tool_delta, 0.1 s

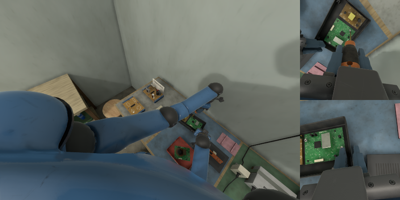R 401 777 235, 44 74 51, 75 0 -66, 17. L 359 646 359, 0 100 0, 26 0 97, 33. Base. Camera 1622, 0 83 56, 100 0 0

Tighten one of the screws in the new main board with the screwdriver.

R500500500500500500483 L500500500500500500490 B500500500
